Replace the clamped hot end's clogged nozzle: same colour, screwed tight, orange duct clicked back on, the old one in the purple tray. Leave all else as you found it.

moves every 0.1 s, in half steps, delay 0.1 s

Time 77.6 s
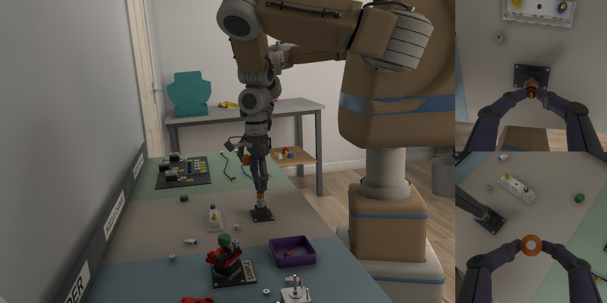C515 R511576518463587467435501576021t500481645i500519645e549503592 L517587483500600500485500599008t500513646i500488646e514478444

L503496497500608500500
L503496497498610499500e497506497
L503498497498612499500t500484492i500523489
L503498497500610500500e500500500
L503496497500610500500e498504499
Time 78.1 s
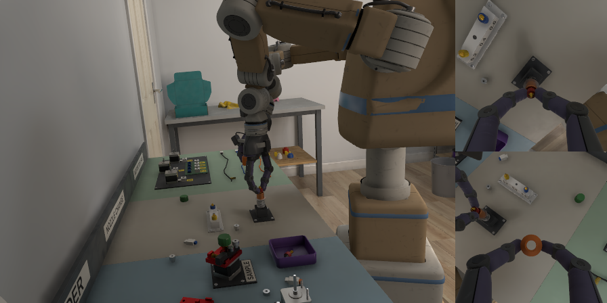C515 R511576518463587467435501576021t500481645i500519645e549503592 L517587484500600500574500567008t500512646i500488646e514478444

L503496497500608500500t500488494i500518492
L503498497500594500500t500496499i500506498
L503496497500576500500t500501500i500499500
L501496498500546500500t500503500i500497500
L501498498t500505500i500496500
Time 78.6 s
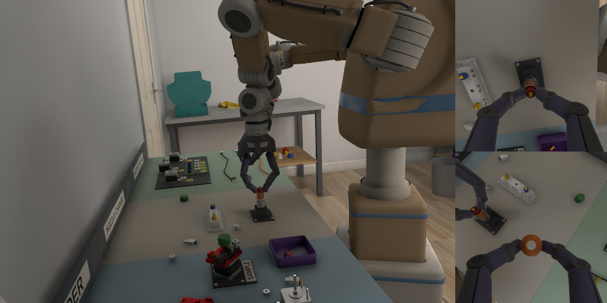C515 R511576518463587467435501576021t500481645i500519645e549503592 L517587483500600500600500491012t500514646i500486647e515476445

Lt500506500i500495499
Lt500504500
Li500498500
hold
L501498498500496500500
L501498498500472500500
